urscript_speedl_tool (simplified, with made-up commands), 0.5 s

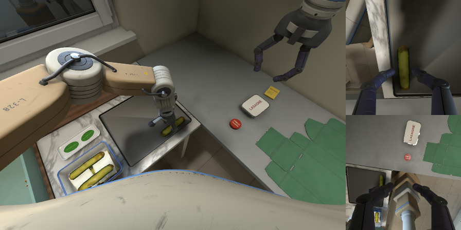R 269 274 296, 0 100 0, 73 0 -69, 41, tips 0 -29 146, 0 28 147. L -21 603 285, 4 100 4, -65 0 76, 36, tips 0 27 146, 0 -26 147. Base. Head 0 60. Camera 663, 0 87 49, 100 0 0

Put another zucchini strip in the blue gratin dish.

right: speedl(in_tool([0.000, 0.000, 0.000, 0.00, 0.00, 0.00]), a=5)
right: rq_move(172)
right: set_thumb([0.000, 0.000, 0.000])
right: set_index([0.000, 0.000, 0.000])
left: speedl(in_tool([-0.005, -0.001, 0.018, 0.00, 0.00, 0.00]), a=5)
left: rq_move(182)
left: set_thumb([0.000, 0.000, 0.000])
left: set_index([0.000, 0.000, 0.000])
set_base([0.000, 0.000, 0.000])
set_head([0.00, 0.00])
